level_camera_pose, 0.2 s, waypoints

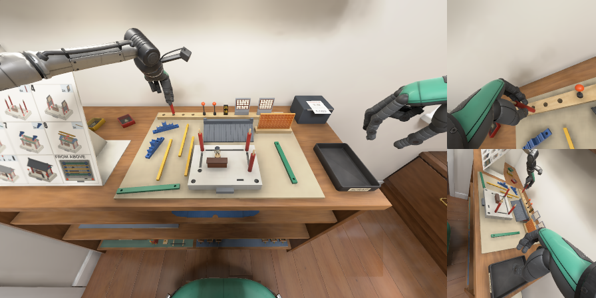R 330 203 223, -1 100 2, -77 -2 64, 31, tips 15 24 124, 24 69 125, 6 70 125, -10 40 66, -21 39 60. L -208 292 531, 1 100 0, 27 -1 -96, 3, tips 15 -38 124, 24 -57 125, 6 -56 125, -10 -41 58, -21 -41 52. Base. Head 0 33. Camera 391, 0 73 68, 100 0 0
R583551306499600502423498564031t500500500i500500500m500500500r500500500l500500500 L448573383501600500527499404003t500500500i500500500m500500500r500500500l500500500 B500500500 E500500

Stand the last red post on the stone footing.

Rt500501500r500500499 L453569373503600498538497408000t501493497i499505498m500503499r499500500l500499499
